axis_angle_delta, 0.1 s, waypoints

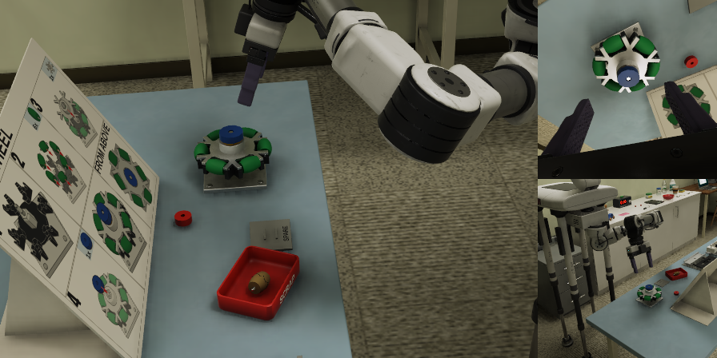R 661 -76 168, 31 -5 -95, 22 98 2, 80. Base. Camera 644 1114 810, 0 -82 -57, -100 4 -6

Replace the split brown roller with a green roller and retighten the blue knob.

position: -1.2 0.2 1.7; rotation: -0.25 -0.96 0.09 6.0
base: 0.1 0.0 0.0
